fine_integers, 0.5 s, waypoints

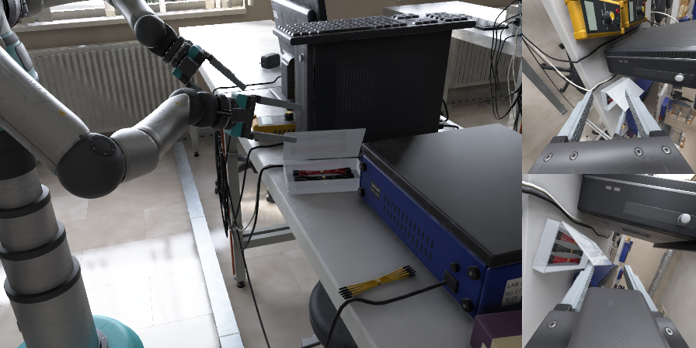R 569 -82 972, 95 11 -31, 28 20 94, 55. L 475 87 986, 70 -27 -67, 65 -15 74, 60. Camera 286 -958 1327, 21 87 -46, 97 -25 -4
56895,-8220,97182,12164,16120,10168,5514,47514,8667,98648,18821,14327,5530,6026

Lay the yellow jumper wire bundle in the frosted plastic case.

56385,-4653,98671,12921,18288,11557,5014,47513,8686,98660,18823,14326,5533,6026
